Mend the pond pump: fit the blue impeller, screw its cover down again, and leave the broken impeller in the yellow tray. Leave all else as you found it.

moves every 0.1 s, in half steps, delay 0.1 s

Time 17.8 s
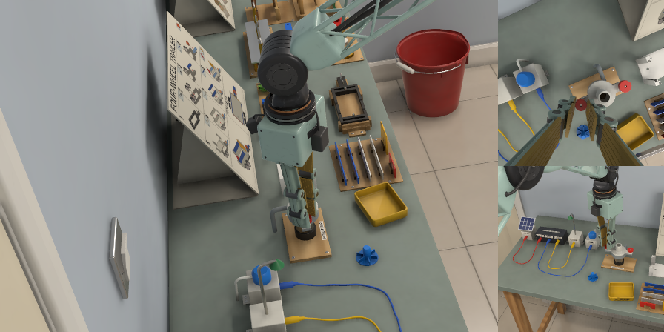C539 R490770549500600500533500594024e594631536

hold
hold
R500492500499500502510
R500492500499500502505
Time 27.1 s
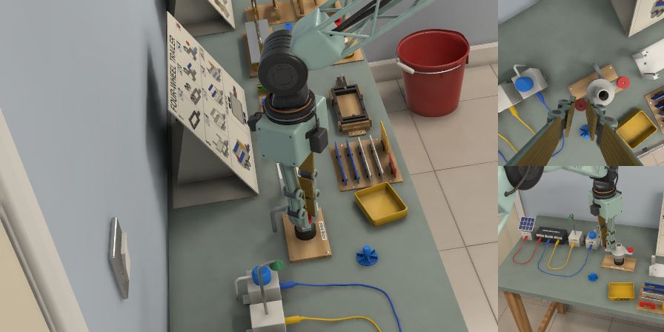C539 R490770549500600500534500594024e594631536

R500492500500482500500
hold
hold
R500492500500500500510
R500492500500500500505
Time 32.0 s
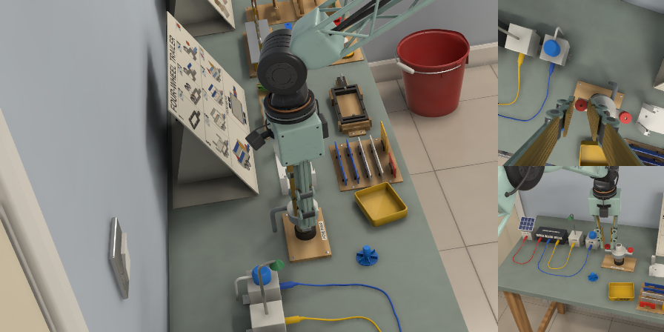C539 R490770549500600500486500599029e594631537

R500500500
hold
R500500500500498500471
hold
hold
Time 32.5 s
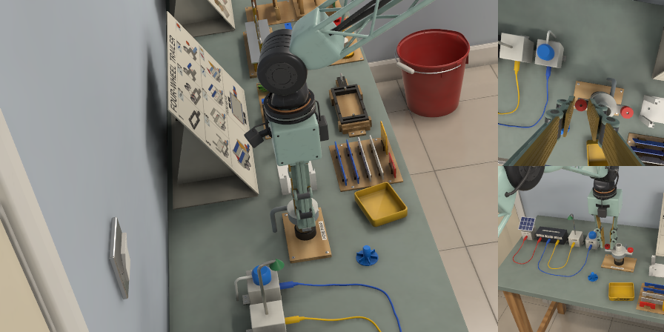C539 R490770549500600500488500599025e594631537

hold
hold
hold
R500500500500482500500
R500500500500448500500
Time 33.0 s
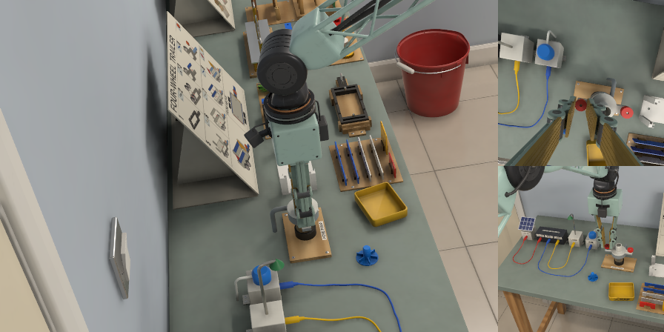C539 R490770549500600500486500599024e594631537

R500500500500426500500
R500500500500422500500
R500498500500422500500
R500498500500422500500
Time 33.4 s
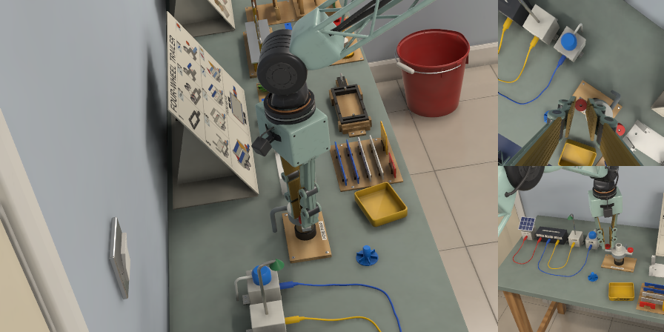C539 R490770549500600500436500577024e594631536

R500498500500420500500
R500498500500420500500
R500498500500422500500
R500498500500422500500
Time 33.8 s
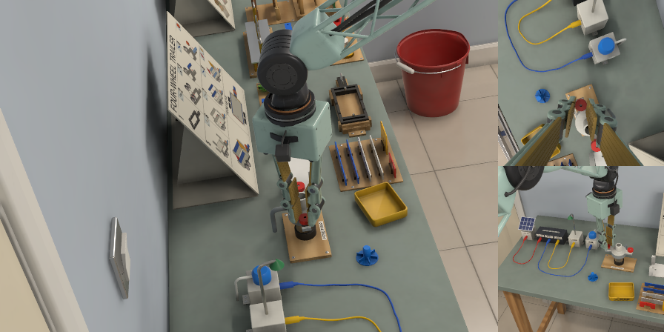C539 R490770549500600500402500518024e594631536

R500498500500420500500
R500498500500420500500
R500498500500422500500
R500498500500422500500
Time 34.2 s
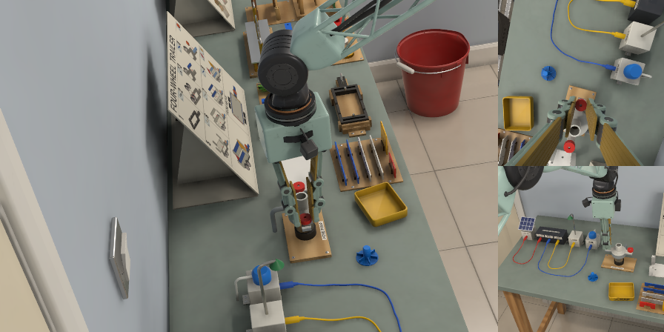C539 R490770549500600500406500465024e594631536

R499496502500422500500
R499496502500422500500
R500496500500420500500
R498496499500420500500
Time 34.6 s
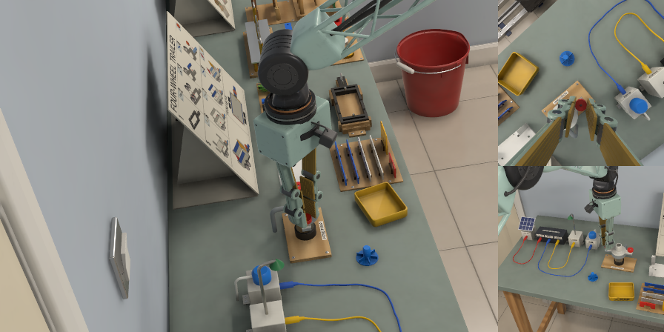C539 R490770549500600500444500417024e594631536

R498496499500422500500
R500496500500422500500
R500496500499420502500
R498496499500420500500
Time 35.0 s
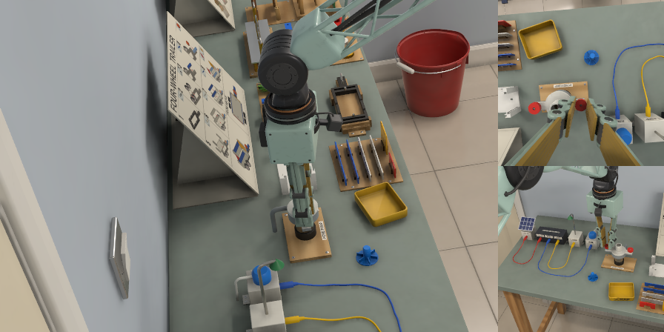C539 R490770549500600500503500400024e594631536

R498494499500422500500
R498494499500422500500
R500494500499422502500
R498494499500422500500
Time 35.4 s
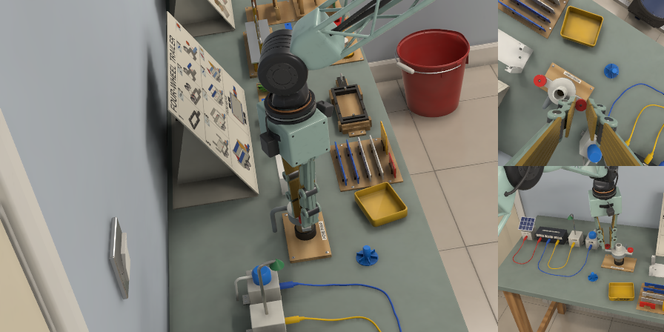C539 R490770549500600500566500425024e594631536

R498494499500420500500
R498494499500420500500
R498494499499422502500
R498494499499422502500
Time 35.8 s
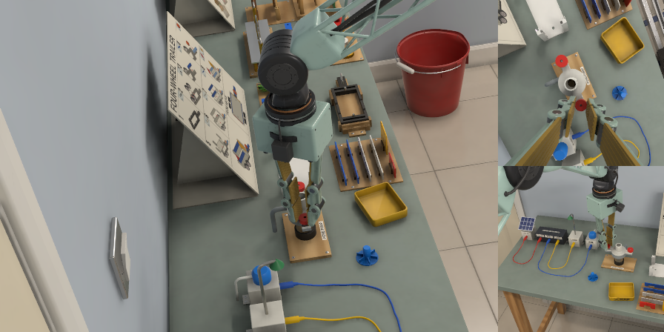C539 R490770549500600500595500470024e594631536

R498494499500420500500
R498494499500420500500
R500492500500422500500
R500492500500422500500
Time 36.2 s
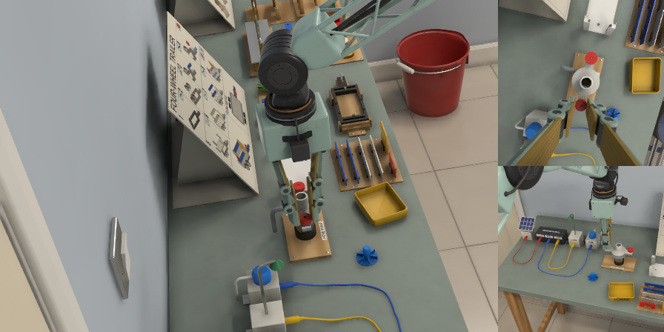C539 R490770549500600500595500531024e594631536

R501492498500420500500
R501492498500422500500
R501492498500422500500
R500492500498422499500
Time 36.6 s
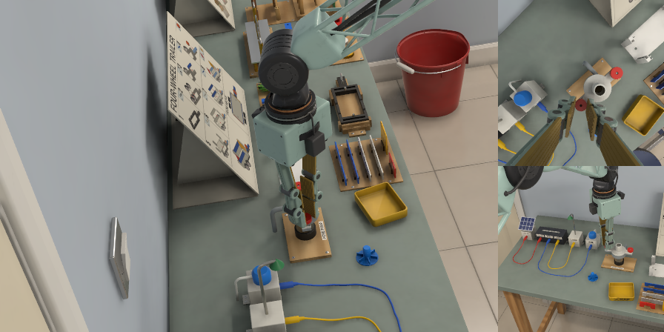C539 R490770549500600500560500580024e594630536

R500492500498446499500
R501492498500478500500
R501492498
hold
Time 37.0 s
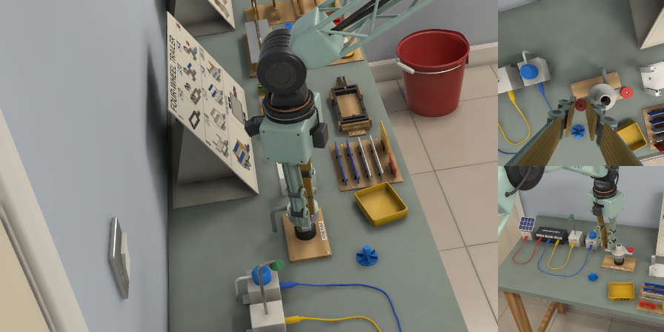C539 R490770549500600500531500595024e594631536

R500492500500500500510
R500492500500500500505
hold
hold
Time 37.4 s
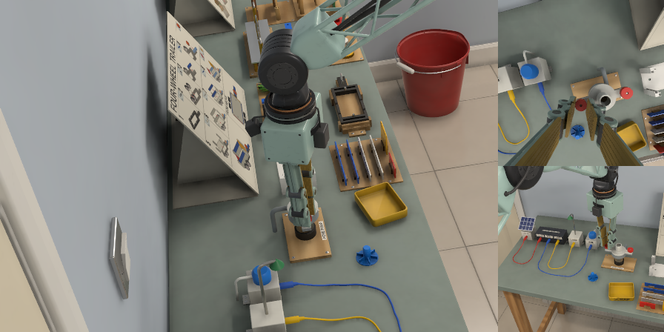C539 R490768549500600500531500595029e595630536

R503504499500502500500
R503504499500526500500
R500500500500558500500
R500502500500576500500
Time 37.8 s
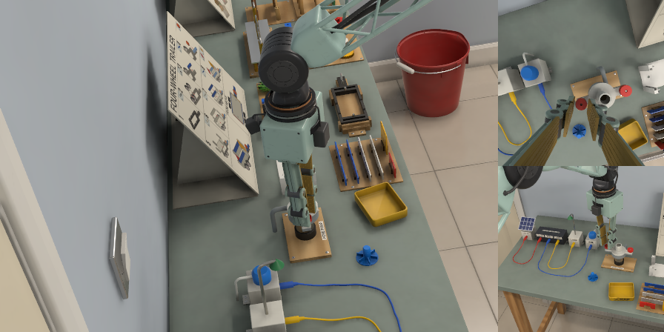C539 R490769549500600500544500590029e595630536

R500502500500580500500
R500500500500578500500
R500500500500578500500
R500500500500580500500
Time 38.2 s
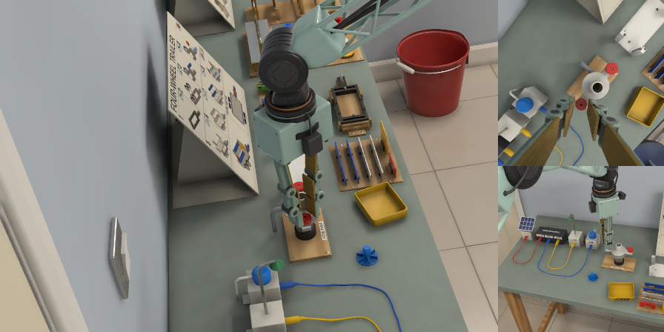C539 R490769549500600500588500548029e595630536

R500500500500580500500
R500502500500578500500
R500500500500578500500
R500500500500578500500
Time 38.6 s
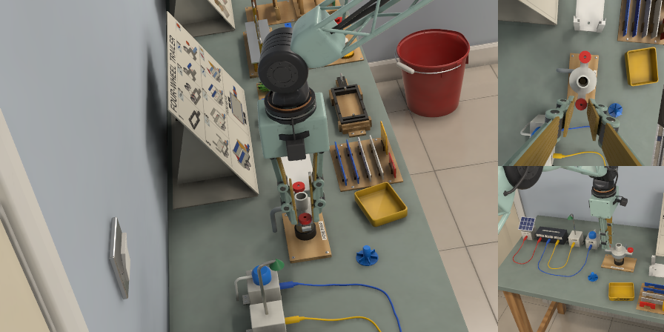C539 R490769549500600500599500488029e594630536

R500500500500578500500
R500502500500578500500
R500502500500580500500
R500500500500580500500
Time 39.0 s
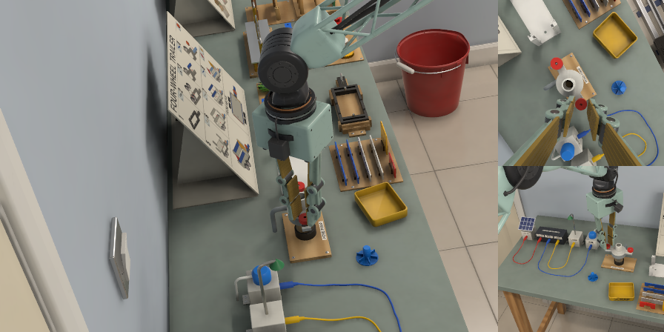C539 R490769549500600500574500433029e594631536

R500500500500578500500
R500500500500578500500
R500500500500580500500
R500500500500578500500
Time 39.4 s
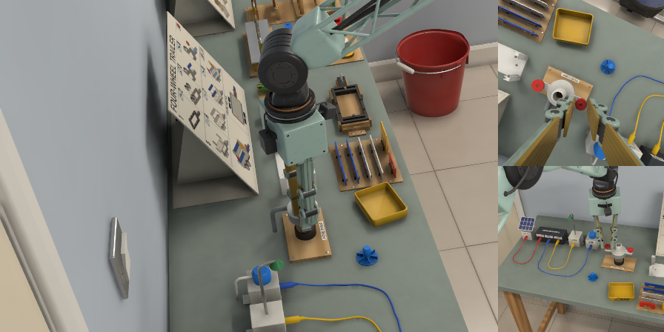C539 R490769549500600500513500401029e594631536

R500500500500578500500
R500500500500578500500
R500500500500580500500
R500502500500580500500
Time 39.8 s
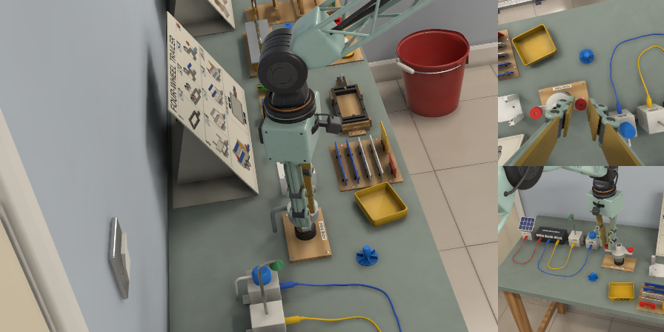C539 R490769549500600500453500412029e594631536

R500502500500578500500
R500500500500578500500
R500500500500578500500
R500500500500578500500
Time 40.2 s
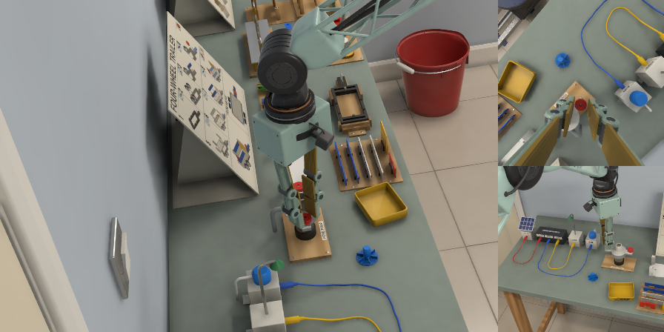C539 R490770549500600500414500448029e594631536

R500500500500580500500
R500500500500580500500
R500502500500578500500
R500502500500578500500
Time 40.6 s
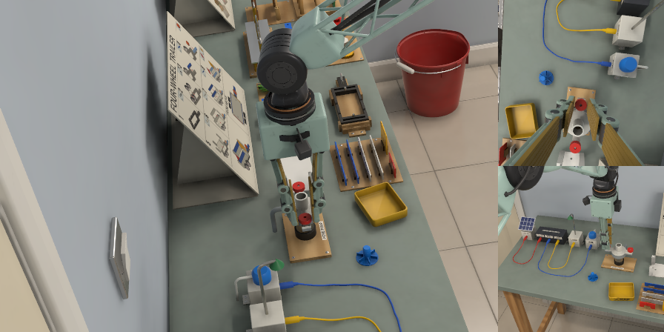C539 R490770549500600500400500508029e594631536

R500500500500578500500
R500500500502578501500
R500500500502578501500
R500500500500580500500
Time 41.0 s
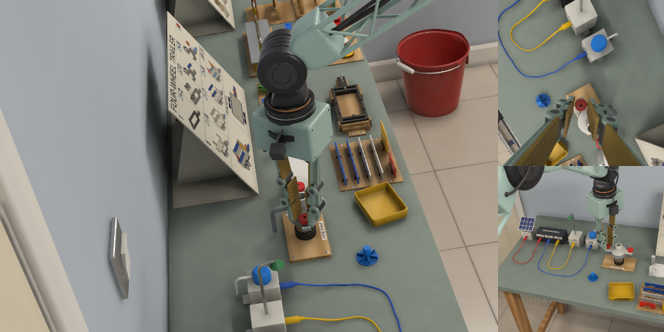C539 R490770549500600500423500564029e594631536

R500500500500580500500
R500500500500578500500
R500500500500574500500
R500500500500548500500
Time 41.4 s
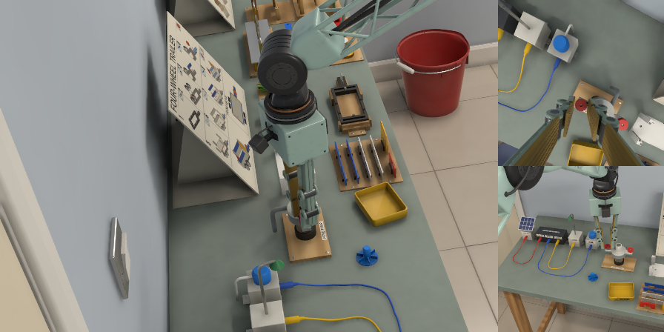C539 R490770549500600500481500598029e594631536

hold
R500500500
R499500502500500500471
hold
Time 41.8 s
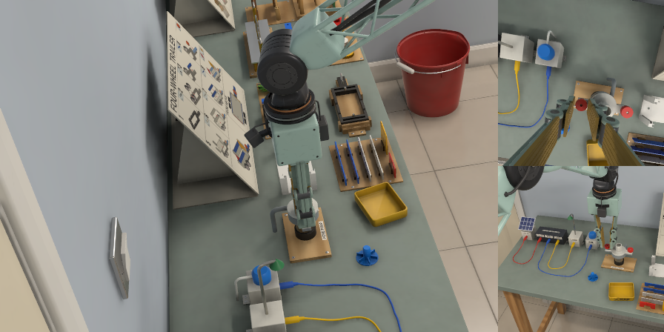C539 R490770549500600500488500599029e594631536

R500500500
hold
hold
hold
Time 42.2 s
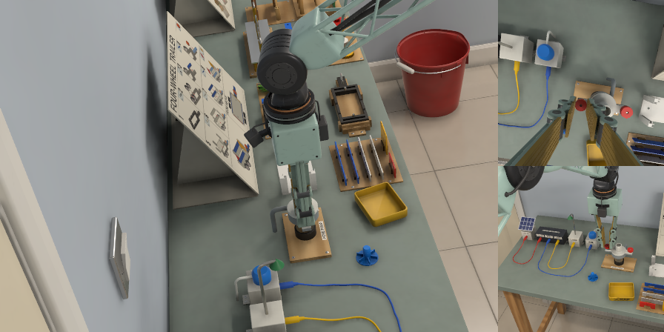C539 R490770549500600500489500599023e594631536

R500500500500496500500
R500500500500468500500
R500500500500438500500
R500500500500426500500
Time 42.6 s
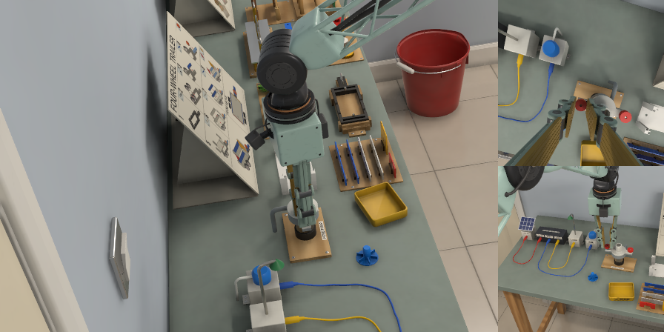C539 R490770549500600500465500594023e594631536

R500500500499422502500
R500498500500422500500
R500498500500422500500
R500498500500422500500
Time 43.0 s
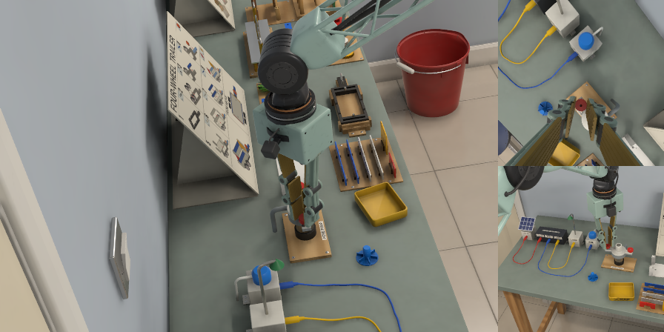C539 R490770549500600500417500556023e594631536

R500498500500424500500
R500498500500424500500
R500498500500422500500
R500496500500422500500
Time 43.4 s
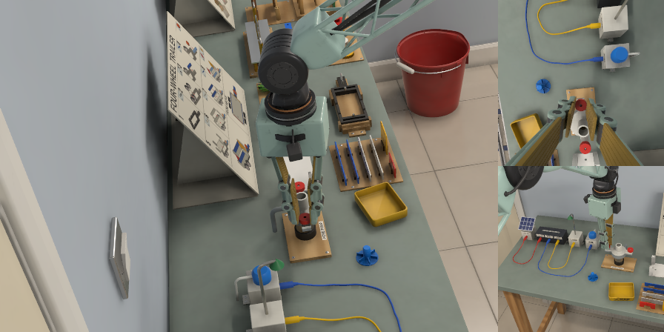C539 R490770549500600500400500499023e594631536

R500496500500422500500
R499496502500422500500
R499496502500422500500
R500496500500422500500
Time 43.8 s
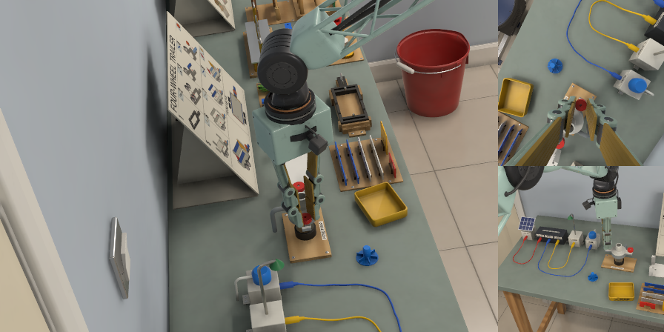C539 R490770549500600500423500436023e594631536

R500496500500424500500
R500494500499424502500
R499494502499422502500
R497494501500422500500
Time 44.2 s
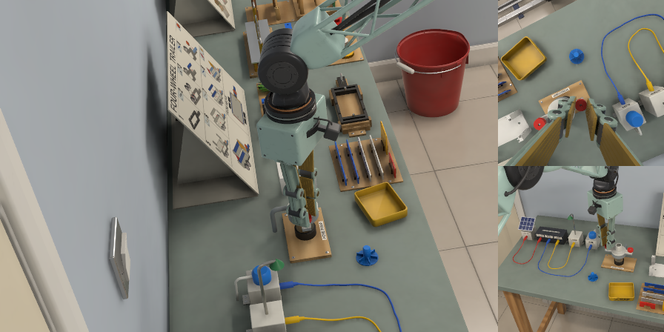C539 R490770549500600500473500404023e594631536

R498494499500422500500
R498494499499422502500
R498494499499424502500
R498492499500424500500
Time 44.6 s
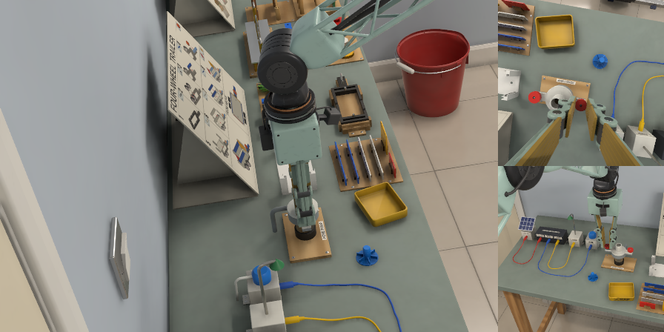C539 R490770549500600500526500403023e594631536

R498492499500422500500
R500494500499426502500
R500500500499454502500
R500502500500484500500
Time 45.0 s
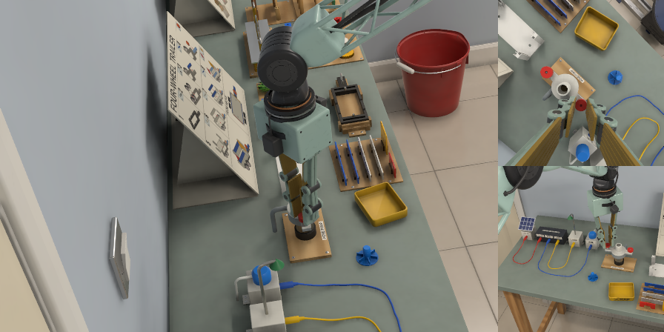C539 R490769549500600500569500428023e595630536

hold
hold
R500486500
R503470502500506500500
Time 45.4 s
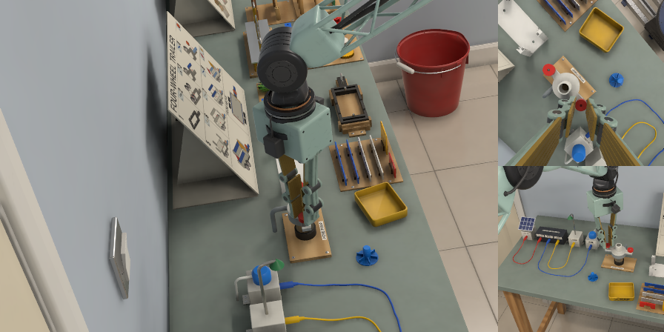C539 R490768549500600500570500429023e595630536

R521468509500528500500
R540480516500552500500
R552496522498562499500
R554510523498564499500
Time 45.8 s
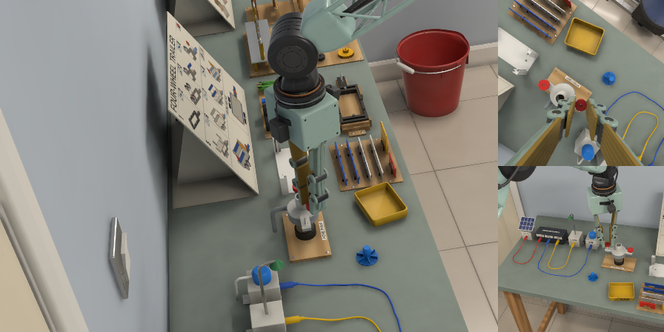C539 R499764553499600500536500407024e600621538

R550526523499564497500
R545534519499564497500
R537544517499564497500
R532550513501564498500
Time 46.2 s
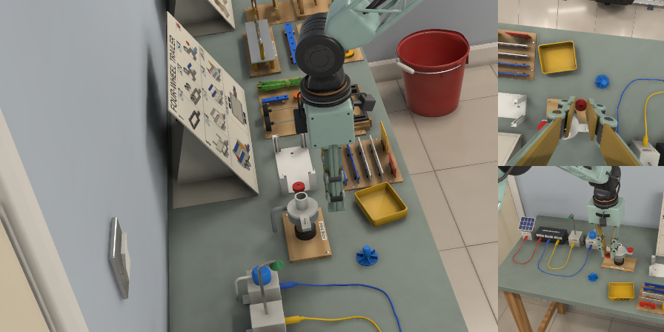C539 R508772557500600499486499401023e603618541

R522556510501564498500
R517558506501564498500
R511560505500562500500
R506558502500554500500
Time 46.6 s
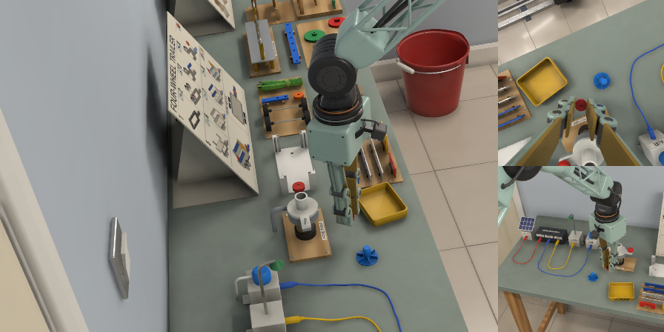C539 R512785559501600500441500419023e600623543

R502546501500532500500
R500530500
R500514500
hold
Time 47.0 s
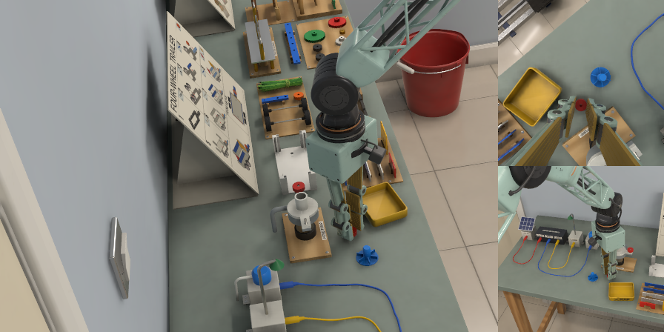C539 R512791559501600500434500425023e597627544

hold
R500502500500500500510
R500502500500500500509
hold
hold
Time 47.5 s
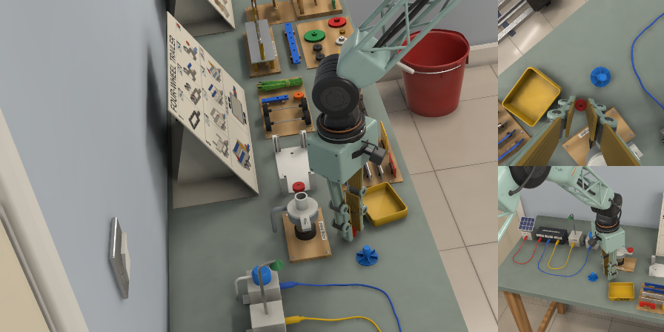C539 R512791559500600500434500425033e597627544

R500494500502502501500
R500472500502514501500
R500448500500530500500
R496434502498548499500
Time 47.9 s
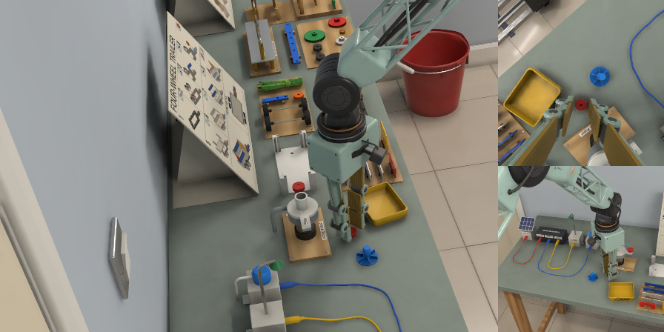C539 R512787559500600500429500430033e600623543

R492432505498564499500
R486434510501570498500
R479434515501570498500
R471442519498570499500
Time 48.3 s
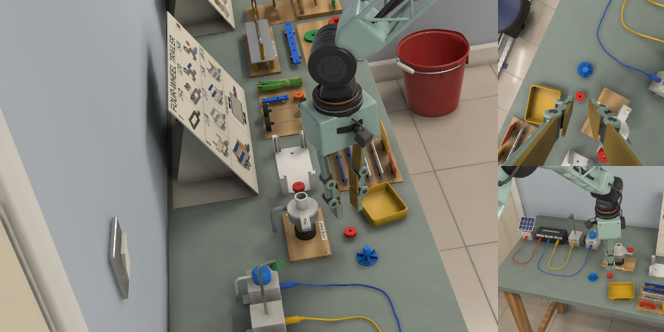C539 R509770561500600500402500478033e604617543

R463450524498570499500
R454460530500570500500
R448472533500570500500
R443490537500570500500
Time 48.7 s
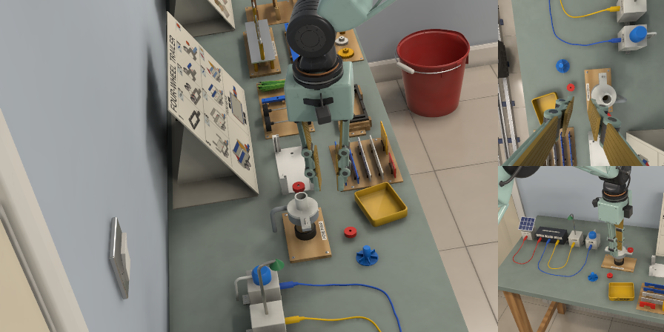C539 R501761566500600500403500526033e602621546

R441506536500570500500
R452530531502564501500
R463546524502554501500
R480550513501530503500
